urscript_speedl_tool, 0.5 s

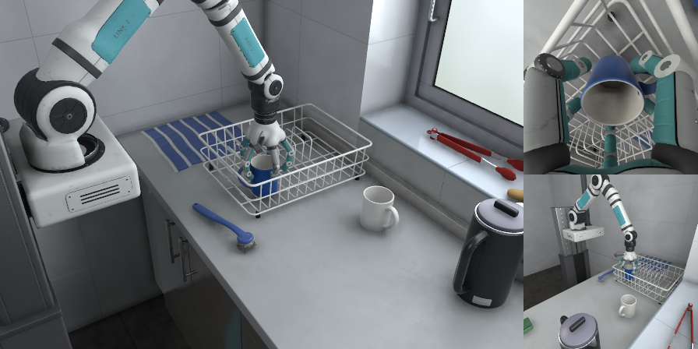R 11 779 1199, 0 100 0, -42 0 91, 91, tips 0 -53 147, 50 -16 146, 33 45 146, -32 43 147, -50 -16 146. Camera 882, 0 56 83, 100 0 0

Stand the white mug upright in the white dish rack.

speedl(in_tool([-0.001, -0.002, -0.082, 0.00, 0.00, 0.00]), a=5)
rq_move(111)
set_thumb([0.000, 0.000, 0.000])
set_index([0.000, 0.000, 0.000])
set_middle([-0.004, -0.004, 0.000])
set_ring([0.003, -0.002, 0.000])
set_little([0.000, 0.000, 0.000])
